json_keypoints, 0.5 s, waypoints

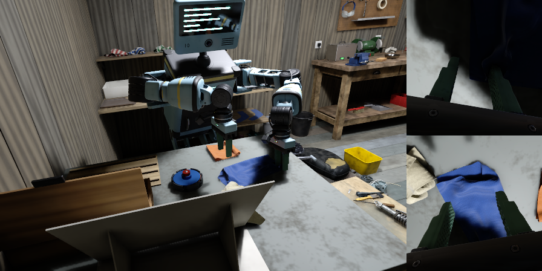R 581 -132 130, 1 1 -100, -100 1 -1, 55. L 630 101 18, 13 -2 -99, -99 10 -13, 39. Base. Camera 1285 -497 558, -84 34 -42, 40 91 -7
{"right": {"points": [580.1, -132.9, 249.8, 618.4, -132.6, 130.1, 543.4, -131.7, 129.6]}, "left": {"points": [614.4, 103.5, 136.8, 600.7, 103.6, 13.9, 659.3, 97.6, 21.7]}, "base": [0.0, 0.0, 0.000]}

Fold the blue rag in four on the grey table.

{"right": {"points": [580.7, -133.1, 249.5, 618.9, -132.8, 129.8, 543.9, -131.8, 129.3]}, "left": {"points": [619.8, 101.9, 162.9, 604.8, 103.2, 40.2, 663.4, 97.3, 47.3]}, "base": [0.1, 0.0, -0.001]}
